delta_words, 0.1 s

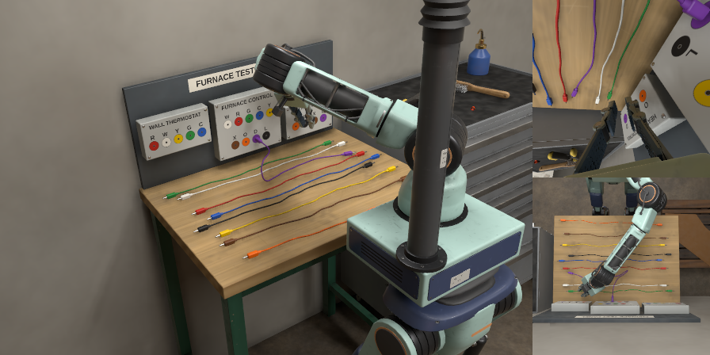R 87 674 1589, 26 82 50, -89 0 45, 21. Base. Camera 785, -3 48 88, 100 6 0

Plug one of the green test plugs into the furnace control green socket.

R right 20 down 7 away 14 tipaway 1 cw 9
